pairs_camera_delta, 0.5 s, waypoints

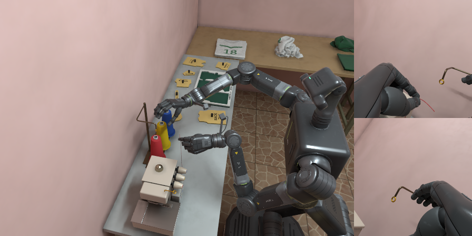R -59 9 1218, -60 80 -3, -52 -42 -74, 76, tips 15 1 124, 21 92 126, 4 92 126, -12 93 121, -27 94 107. L 20 96 1141, -79 1 62, 61 -17 78, 0, tips 15 -42 124, 17 -51 125, 6 -45 63, -10 -43 56, -22 -42 51. Base. Camera 1127, -1 -74 -67

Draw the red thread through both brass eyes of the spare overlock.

R: position x=-9 y=-10 z=-20 rotation rx=-9.5 ry=-24.4 rz=+2.8 grip=+1 thumb thumb_x=+0 thumb_y=+0 thumb_z=+0 index index_x=+0 index_y=+0 index_z=+0 middle middle_x=+0 middle_y=+0 middle_z=+0 ring ring_x=+0 ring_y=+0 ring_z=+0 little little_x=+0 little_y=+0 little_z=+0 | L: position x=-22 y=-18 z=-6 rotation rx=+25.2 ry=-9.4 rz=-19.0 thumb thumb_x=+1 thumb_y=-10 thumb_z=-3 index index_x=+1 index_y=+9 index_z=-4 middle middle_x=+0 middle_y=+0 middle_z=+0 ring ring_x=+0 ring_y=+0 ring_z=+0 little little_x=+1 little_y=+1 little_z=+0 | base forward=+0 left=+0 turn_left=+0.0
